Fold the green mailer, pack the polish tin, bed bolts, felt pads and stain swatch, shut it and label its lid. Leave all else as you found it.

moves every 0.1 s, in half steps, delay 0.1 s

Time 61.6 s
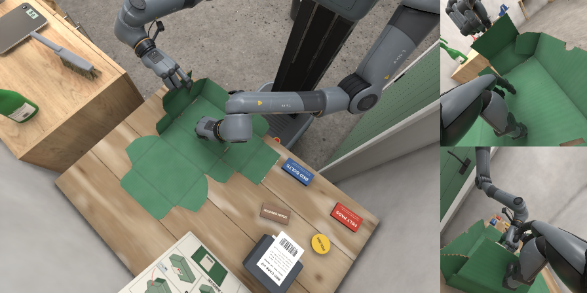C570 R466653353532589468563455437028t517516608i527577609m506544575r487540567e487636449 L487683327499600500587500450046t516495624i528409625m506456572r487459565e591637336

R546512460500490500500
R531504470 Lr500500501
R512474484
R501442492 Li500501501m500500501
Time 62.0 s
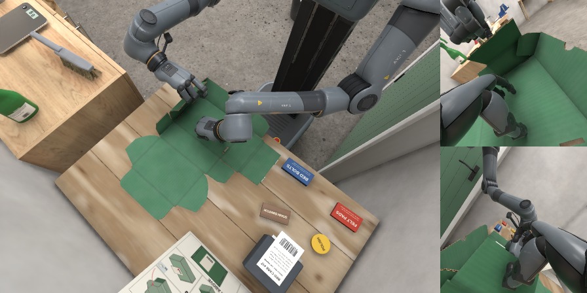C570 R477654345535589471568455443027t518516608i527577609m506544575r487540567e487636443 L487684327500600499587500450046t516495624i528409624m506456572r487459564e591637336

R497430495
R496436497 Lt500502500
R496462497t499500500
Lt500501500
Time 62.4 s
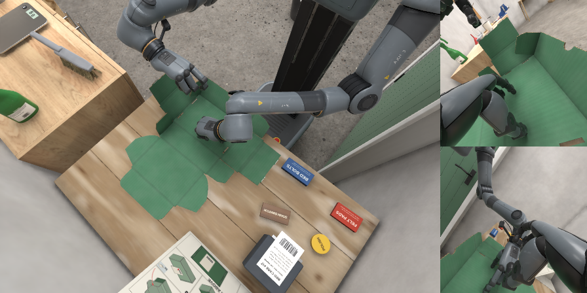C570 R477641345534589471568455443027t518516608i527577609m506544575r487540567e485634442 L487683327499600500587500450046t516495624i528409625m506456573r487459565e591637336

Lt501500500i500503500m500500499
Lt501499500m500500498r500500499
Lr500500498
hold
R497504493 Lt500500501i500502500
